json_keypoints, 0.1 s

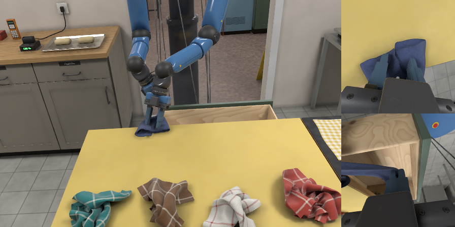R 364 -115 825, 4 46 -89, -100 1 -4, 3. L 537 -151 833, 42 -27 -87, -37 -92 11, 39. Base. Camera 1581 -21 1547, -84 -4 -54, 0 100 -7
{"right": {"points": [359.4, -170.5, 931.7, 375.6, -115.0, 825.9, 352.3, -114.7, 825.0]}, "left": {"points": [486.6, -118.8, 937.3, 525.9, -178.5, 836.5, 547.8, -124.2, 830.0]}, "base": [0.0, 0.0, 0.000]}

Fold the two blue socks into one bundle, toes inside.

{"right": {"points": [348.6, -167.8, 930.0, 358.7, -111.5, 824.1, 338.7, -111.5, 824.1]}, "left": {"points": [484.4, -118.4, 938.6, 523.8, -178.3, 838.0, 545.9, -123.6, 831.6]}, "base": [-0.1, 0.0, 0.000]}
